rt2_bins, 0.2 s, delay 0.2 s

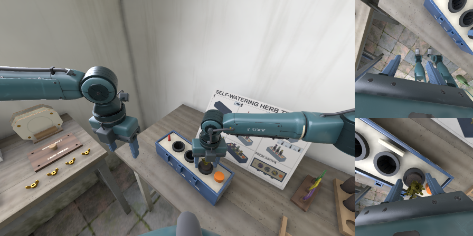R 434 -84 103, 0 -3 -100, 6 -100 3, 61. L 372 181 243, 1 2 -100, -24 -97 -2, 67. Base. Head 4 38. Camera 115 5 573, 79 5 -62, 6 -100 0

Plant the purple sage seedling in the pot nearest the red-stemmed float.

0 128 127 151 128 128 128 114 128 128 128 128 128 128 98 128 128 128 128 128
